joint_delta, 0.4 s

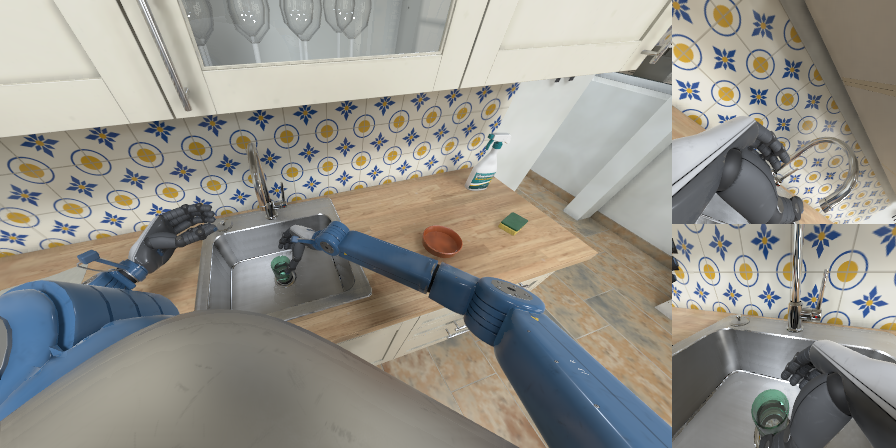R joints 58 -7 -93 76 -125 35 -127, 506 458 868, -41 39 -82, 70 71 -1, 98, tips 21 7 176, 30 126 178, 6 126 178, -18 127 173, -38 123 156. L joints -66 25 49 128 -8 17 150, 374 591 1121, 82 -57 -1, -57 -82 -1, 60, tips 21 -26 177, 30 -107 178, 6 -107 178, -18 -108 173, -39 -111 155. Torso joints 477. Camera 125 42 1592, 62 32 -72, 47 -88 0

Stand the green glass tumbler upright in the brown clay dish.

R459475477449468463499467t500518500i500483500m500483500r500483500l500489499 L500500500500500500500499t500500500l500500500
